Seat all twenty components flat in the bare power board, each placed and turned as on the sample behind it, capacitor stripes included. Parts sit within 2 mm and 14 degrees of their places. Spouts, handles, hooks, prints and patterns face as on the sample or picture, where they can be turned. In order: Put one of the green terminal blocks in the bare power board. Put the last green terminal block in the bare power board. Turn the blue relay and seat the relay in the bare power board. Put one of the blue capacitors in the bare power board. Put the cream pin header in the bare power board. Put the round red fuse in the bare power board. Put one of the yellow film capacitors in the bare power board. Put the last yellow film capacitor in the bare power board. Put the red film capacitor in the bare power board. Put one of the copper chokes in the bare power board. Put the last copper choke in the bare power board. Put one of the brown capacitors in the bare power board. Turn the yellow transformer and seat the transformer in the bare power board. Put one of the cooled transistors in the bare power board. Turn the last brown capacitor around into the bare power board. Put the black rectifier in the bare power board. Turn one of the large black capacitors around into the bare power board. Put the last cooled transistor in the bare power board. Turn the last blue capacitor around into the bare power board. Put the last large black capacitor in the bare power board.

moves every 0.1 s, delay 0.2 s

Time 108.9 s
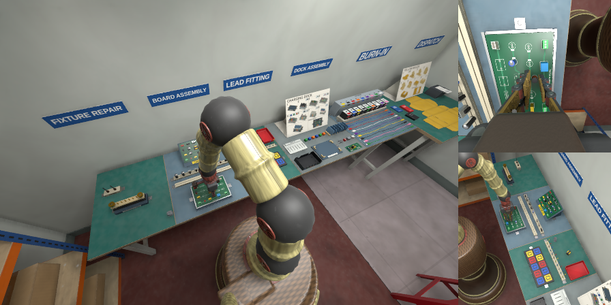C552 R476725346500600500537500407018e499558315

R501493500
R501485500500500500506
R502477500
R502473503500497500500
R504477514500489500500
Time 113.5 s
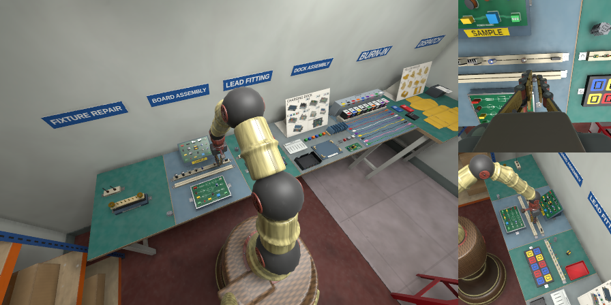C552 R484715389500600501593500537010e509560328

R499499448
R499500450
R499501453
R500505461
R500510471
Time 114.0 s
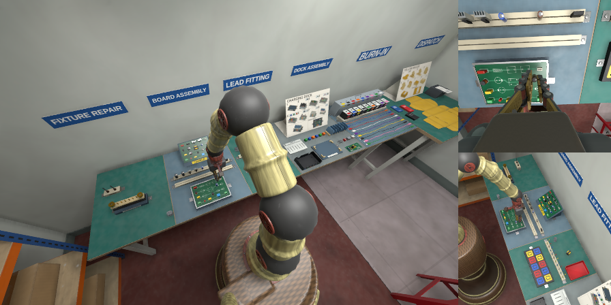C552 R483715362500600501593500537010e508553315

R500512484
R501511494
R502507499
R502503500
hold
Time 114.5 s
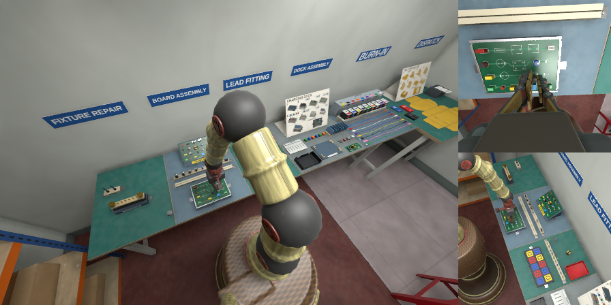C552 R483721352500600500593500537010e506555315

R501499499
hold
hold
hold
R501499499
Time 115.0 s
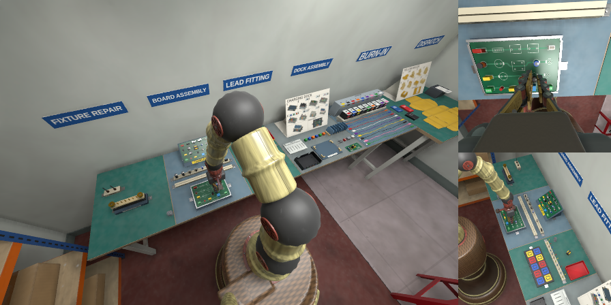C552 R483721352500600500593500537010e505556315

R501500499
R502502499
R501504499
R501504499
R501503500
R501501500
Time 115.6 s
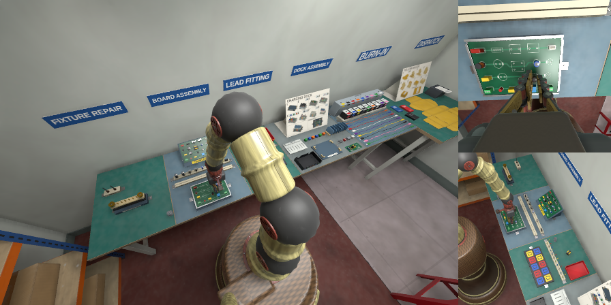C552 R483724352500600500593500537010e505557316

hold
hold
R501500500500500500507
hold
hold
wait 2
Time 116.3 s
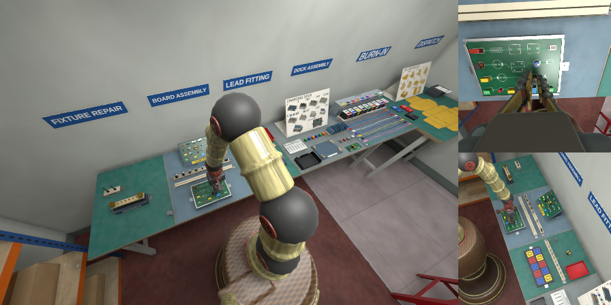C552 R483724352500600500593500537011e504557317

hold
hold
hold
hold
hold
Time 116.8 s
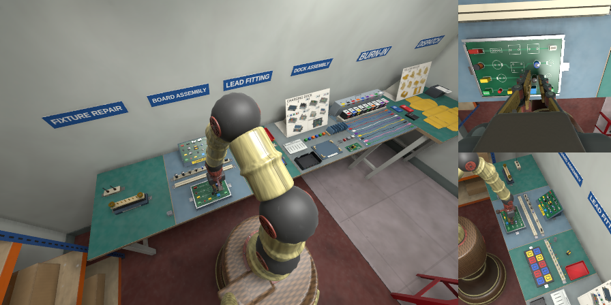C552 R483724352500600500593500537017e504557317

R501492499
R502485500500500500519
R503476501
R505471504
R510473516500498500500
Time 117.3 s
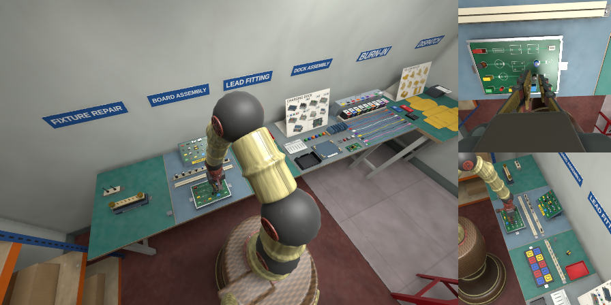C552 R483717352500600500593500537017e507554313

R517479529500496500500
R522487539500496500500
R524493544500496500500
R525497546500495500500
R526498545500495499500
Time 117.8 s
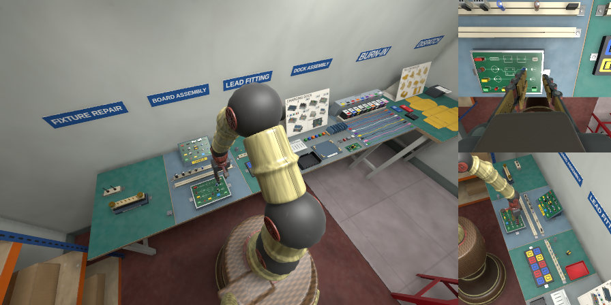C552 R491709368499600500590501543036e514551316

R526498545501495499500
R525498544501495499500
R525499544501495500500
R525499545501495500500
R525499545501495499500
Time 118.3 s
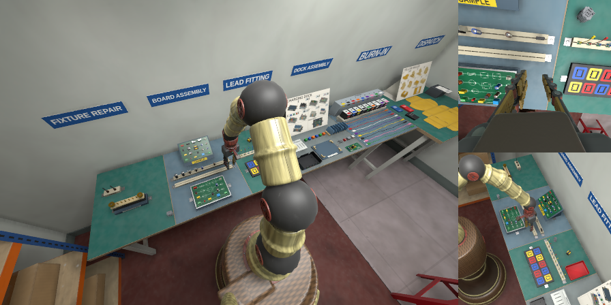C552 R506709395499600499585501552036e521557329

R525498545501495499500
R524498544501495500500
R525498544501495500500
R525498544501495499500
R524498545501495499500
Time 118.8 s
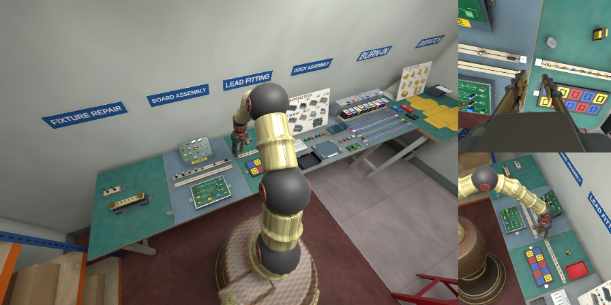C552 R519710419499600499580501560036e527566341

R524498545501495500500
R524498544501495500500
R524499543501495499500
R523501543501495499500
R522506541501496500500
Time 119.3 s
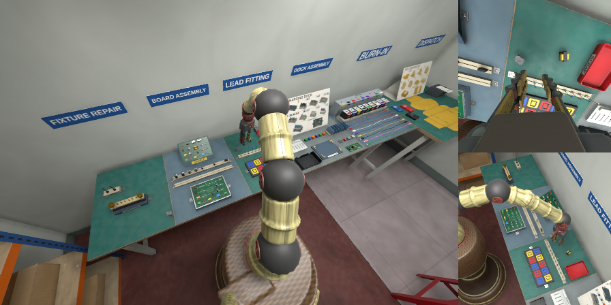C552 R531710440500600499574501567036e534579354

R520512537501496500500
R514518526
R508520515502498499500
R503517505
R500512500
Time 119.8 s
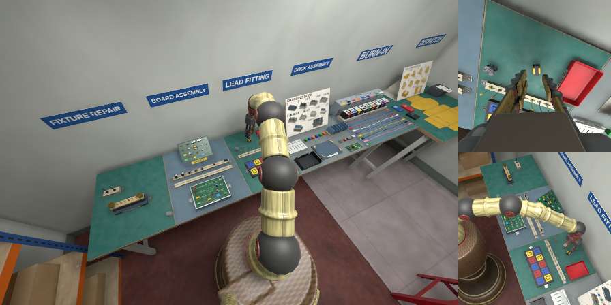C553 R540718457500600499570501571036e538597364

R499506498501500500500
R499503498
hold
hold
hold
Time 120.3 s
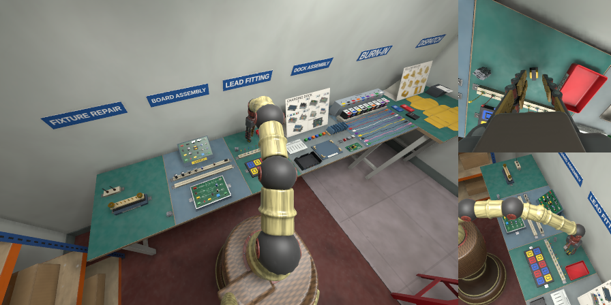C553 R540722458500600500570500572036e538600365

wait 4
R498498498
hold
hold
R500498498
hold
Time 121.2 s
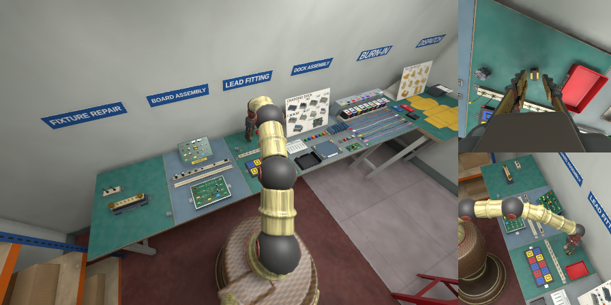C553 R540722458500600500570500572036e538600365

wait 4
R499501499500499500500
R499505499500498500500
R499508499
R499509499500500500483
R499506498
R500503498
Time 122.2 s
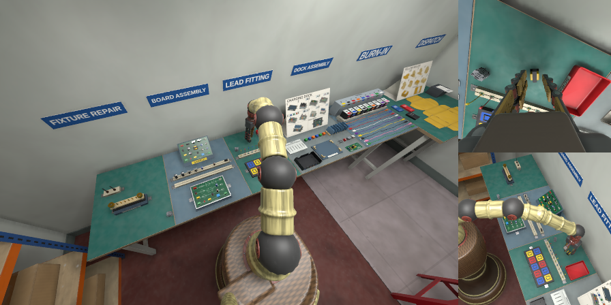C553 R539726458500600500569500573036e538603366

hold
R500499498
hold
hold
hold
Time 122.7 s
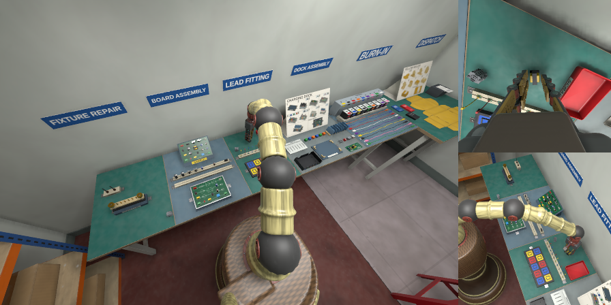C553 R539728458500600500569500573023e538603366

hold
R500498499500500500495
hold
hold
R499491498
R499483498
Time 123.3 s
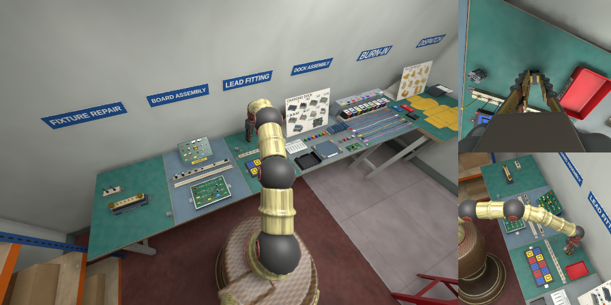C553 R539728458500600499569501573022e538604367

R498471496501499500500
R495464490500497500500
R487462479500494500500
R479465468499491500500
R473473459499488500500
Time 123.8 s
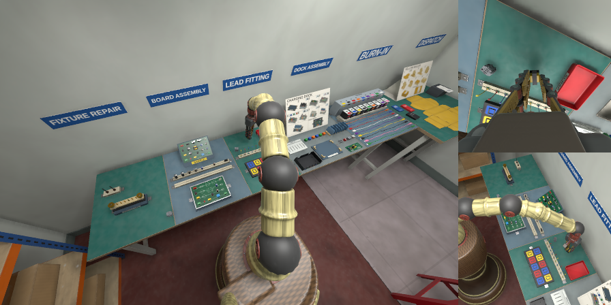C553 R537714454500600500565500576022e537591361

R471481455499486500500
R470489453499486500500
R470492454499486500500
R469496453499485500500
R469497453499485500500
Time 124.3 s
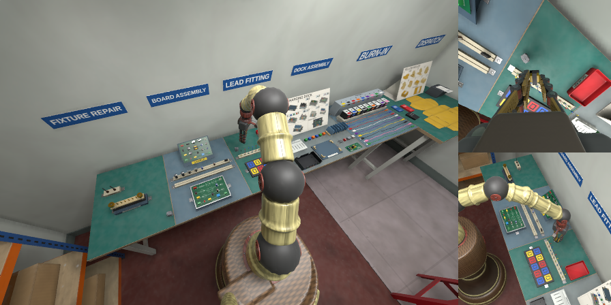C552 R521705429500600501543499590022e529571347

R469498452499486500500
R469498453499486501500
R469499453499485501500
R470498453499485500500
R470498453499486500500
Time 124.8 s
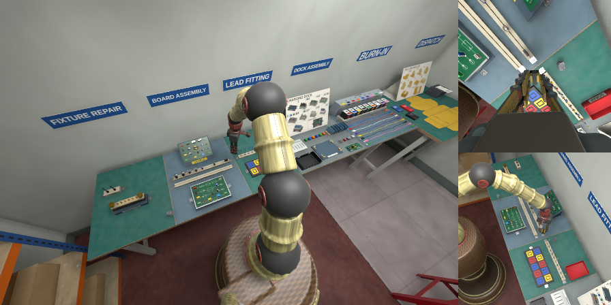C552 R506705407500600500520500598022e522560333

R470499453499486501500
R470499454500486501500
R471498453500486501500
R470498453499485500500
R470499454499485500500
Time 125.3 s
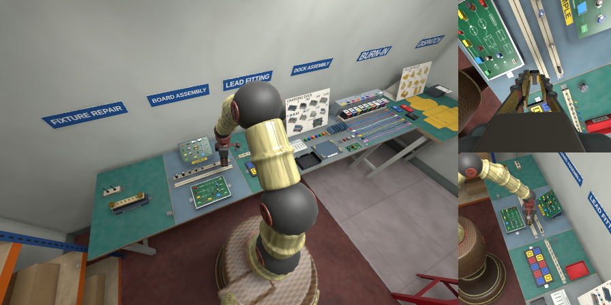C552 R488704380500600501491499600022e514553320

R470500454499486501500
R471502455499486501500
R475508459499488501500
R480516467499490501500
R488524481499494501500
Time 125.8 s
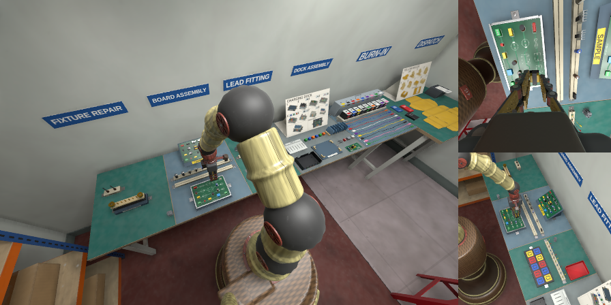C552 R473707357501600501466499594022e507550309

R495528493
R500524499
R501516501
R502507499
R502502499
